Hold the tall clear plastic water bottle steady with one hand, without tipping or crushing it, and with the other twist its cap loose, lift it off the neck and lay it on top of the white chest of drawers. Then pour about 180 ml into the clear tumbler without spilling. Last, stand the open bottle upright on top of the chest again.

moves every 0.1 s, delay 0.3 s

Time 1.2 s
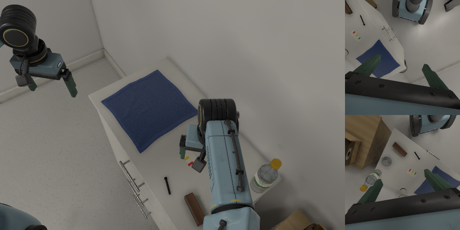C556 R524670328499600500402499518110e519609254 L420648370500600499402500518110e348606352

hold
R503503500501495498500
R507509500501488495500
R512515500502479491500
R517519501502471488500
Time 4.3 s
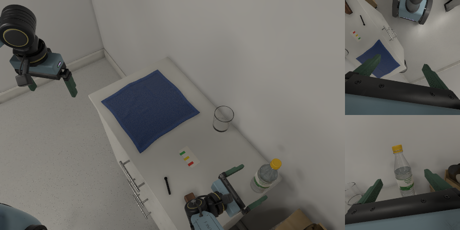C556 R569715329588505548548500412110e530656254 L420648370500600499402500518110e348606352

R524523514498500504500
R528524516497500504500
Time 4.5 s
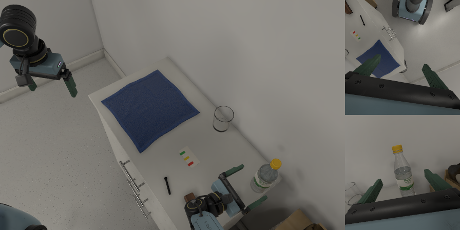C556 R570716330588506548548500412100e530658253 L420648370500600499402500518110e348606352

R530522517497500505500
R529518517498500505500
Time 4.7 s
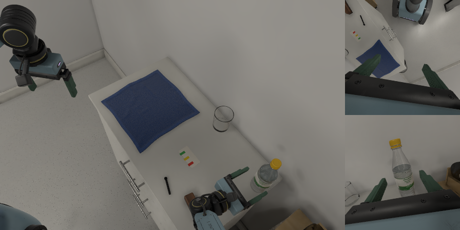C556 R576721333588509547548500412080e529665252 L420648370500600499402500518110e348606352

R524512513498500504500
R516507509
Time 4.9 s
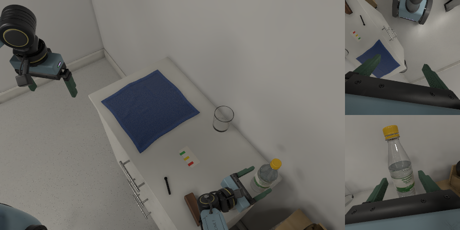C556 R582726336587513547547500412080e527673252 L420648370500600499402500518110e348606352

R508502505499500501500
hold
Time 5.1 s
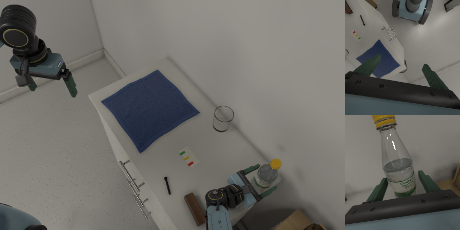C556 R587729339587516547547500412080e526677254 L420648370500600499402500518110e348606352

hold
hold
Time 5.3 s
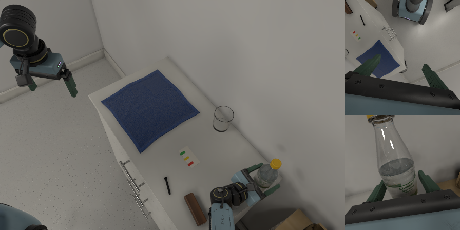C556 R589730341587517547547500412080e525679255 L420648370500600499402500518110e348606352

R500500500500500500496
hold
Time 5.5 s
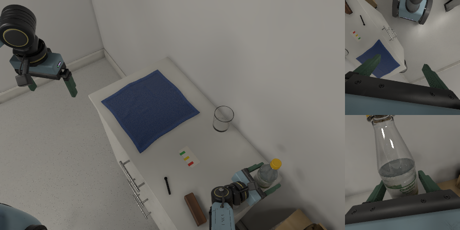C556 R589730341587517547547500412080e525679255 L420648370500600499402500518110e348606352

R500500500500500500496
hold
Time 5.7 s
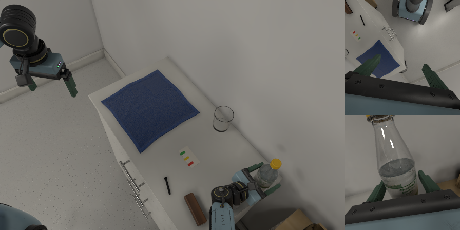C556 R589730341587517547547500412076e525679255 L420648370500600499402500518110e348606352

R500500500500500500496
hold
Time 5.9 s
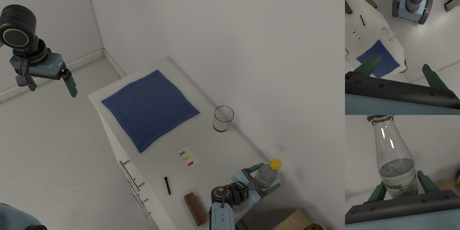C556 R589730341587517547547499412072e525679255 L420648370500600499402500518110e348606352

R500500500500500500496
hold
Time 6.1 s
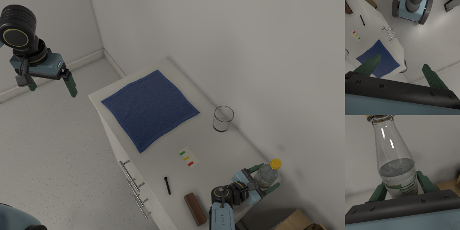C556 R589730341587517547547500412068e525679255 L420648370500600499402500518110e348606352

R500500499500500500496
hold
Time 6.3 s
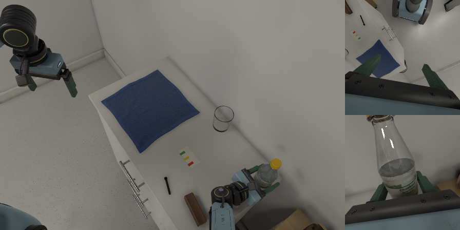C556 R589730341587517547548499412064e525679255 L420648370500600499402500518110e348606352

R501500500500500500496
hold
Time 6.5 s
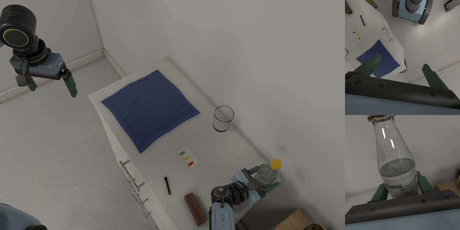C556 R589730341587517547547500412062e525679255 L420648370500600499402500518110e348606352

R500500500500500500496
hold
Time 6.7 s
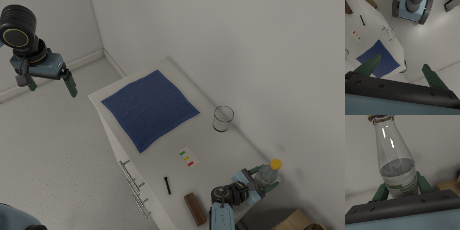C556 R589730341587517547548500412061e525679255 L420648370500600499402500518110e348606352

R500500500500500500496
R500498500 L500500500500501500460
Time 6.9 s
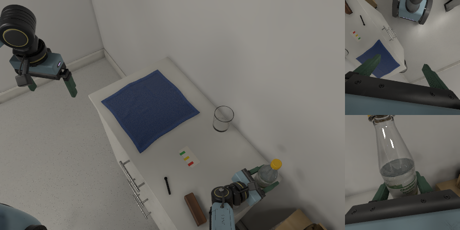C556 R589730341587517547547500412060e525679255 L420648370500600499402500518110e348606352

R500489500 L502502501501509501460
R498477501500500500506 L504505502502519502460
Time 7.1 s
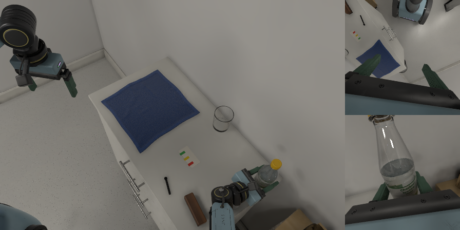C556 R589730341587517547548500412059e525679255 L420648370500600499402500518110e348606352

R491466503 L507508503504529503473
R480463506 L508510504504537505500
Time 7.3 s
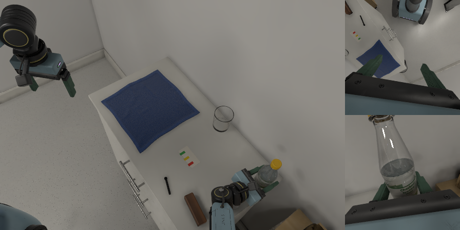C556 R589729341587518547547500412059e526677255 L420649370499600500403499524087e349607352

R464472510500499500500 L510512504504544507500e515507500
R450486514500498500500 L511513505504548508500e516508500
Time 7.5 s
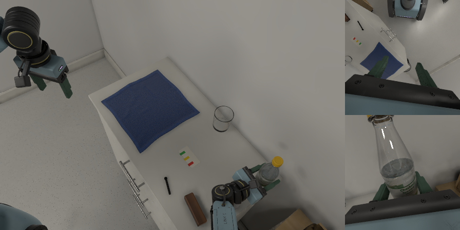C556 R588722341587518547547500412058e528671254 L421650371497600503410497543060e351608352

R443496515501497499500 L511513506503550509500e515509500
R442499516501496499500 L510512505502550510500e515508499
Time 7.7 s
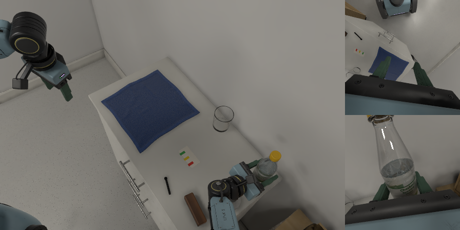C556 R581716343586518547548500412058e529665254 L424653372494600507428491569060e354610352

R442500517500496500500 L510512505501550511500
R442501517500496500500 L510512505500550512500
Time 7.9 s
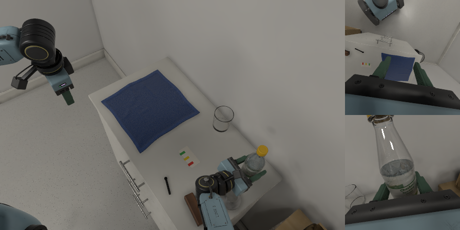C556 R569715346585518549550500413058e528668254 L426656373491599512459486590060e358612352

R442501517501495500500 L510512505499549513500
R442501517501494500500 L510512504498549514500e515508497
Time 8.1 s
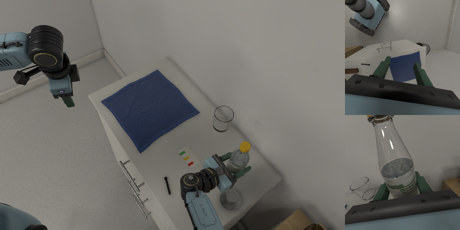C556 R557715350584518551552500415058e527675255 L428658374489598516496483598060e361614352

R442501516500494500500 L510512504496549514500e514508497
R442501516500494500500 L510512503494549513500e513509498
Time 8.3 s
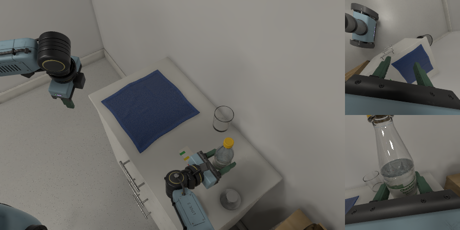C556 R544715354582518554555500416058e524683257 L431661375486597520533485593060e364617352

R442501517500494500500 L510513503493549512500e511511500
R441501517500494500500 L511513503492549511500e510512500
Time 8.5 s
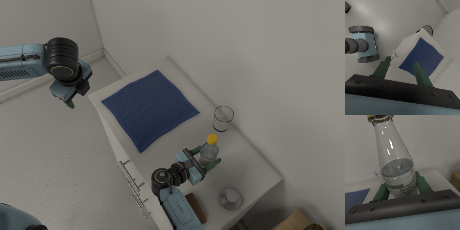C556 R532715357580518557558500419058e520690260 L433664376484596523565493575060e368618351

R441500516500494500500 L512513501490549510500e510511499
R442501516500494500500 L512513501488549508500
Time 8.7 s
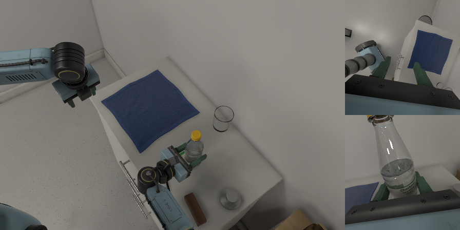C556 R519715361577518561562500421058e516698264 L435666377484596524588503547060e370621351

R443501516500494500500 L512514500487549505500
R442501516500495500500 L512514500486549502500
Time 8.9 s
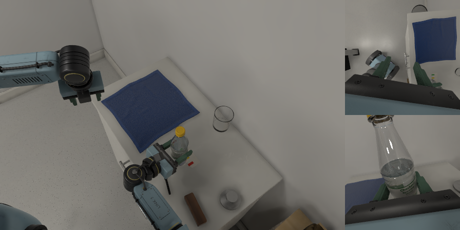C556 R507716365575518564565500424058e510704269 L438669377485596522598512512060e372623351

R442501516501495500500 L512513499486547499500
R442501516501495500500 L511512499487543497500
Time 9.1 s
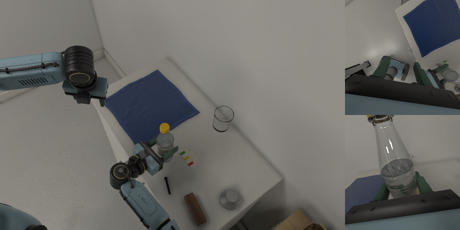C556 R494716369572518567568500427058e504710275 L440672377488598517596516475060e374627351

R444501515500495500500 L509510499491533496500
R446501515500496500500 L506507500494522496500
